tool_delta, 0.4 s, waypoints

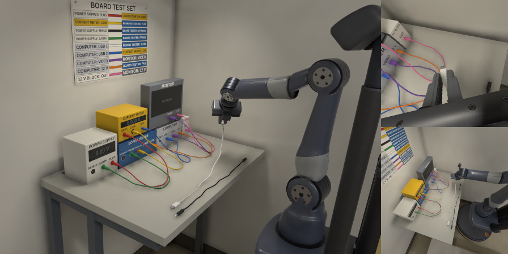R 159 399 1293, -2 74 67, 100 0 4, 11. Base. Camera 569, 2 32 95, 100 -6 0

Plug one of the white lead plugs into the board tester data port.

R495361495535500461489 B500500500
